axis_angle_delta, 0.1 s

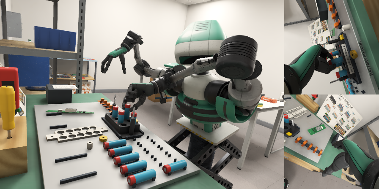R 421 -308 185, 0 0 -100, 100 0 0, 96, tips 15 -12 123, 21 106 124, 4 106 125, -13 107 122, -28 104 102. L 487 -2 87, 71 50 -50, -58 81 -1, 6, tips 15 -32 124, 15 -62 125, 7 -45 63, -10 -43 56, -22 -42 51. Base. Camera 821 587 313, -54 -81 -24, -84 52 13

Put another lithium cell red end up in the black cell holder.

right thumb: 0.0 0.0 0.0
left position: 0.0 0.0 -0.5; gripper: 0.0; thumb: 0.1 -2.0 -0.7; index: 0.3 1.8 -0.6; middle: 0.0 0.0 0.1; ring: 0.0 0.0 0.0; little: 0.1 0.0 0.0
base: 0.0 0.0 0.0
